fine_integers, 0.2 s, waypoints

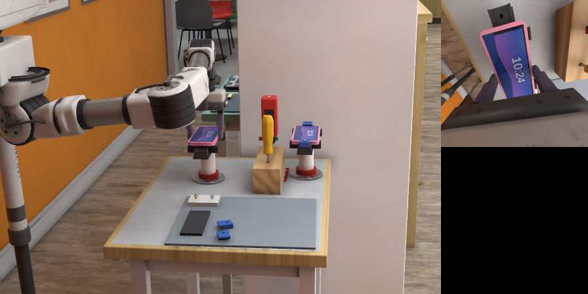R 611 298 132, 0 0 -100, 100 -6 0, 72. Base. Camera 859 -1475 665, -11 95 -30, 99 11 -3
61125,29762,13211,-22800,-21572,-51,7152,0,0,0

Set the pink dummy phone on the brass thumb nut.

61324,29783,12811,-22945,-21434,-56,6159,-69,-73,5
